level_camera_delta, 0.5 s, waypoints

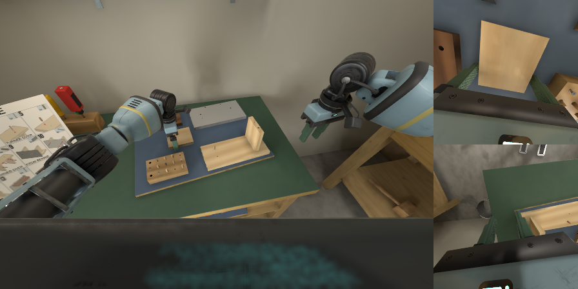R 300 382 356, -1 100 0, -95 -1 -32, 40. L -197 557 504, -1 100 1, 31 1 -95, 110. Base. Head 0 50. Camera 584, 0 77 64, 100 0 0

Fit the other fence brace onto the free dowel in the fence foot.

R500500500 L500501500500500500458
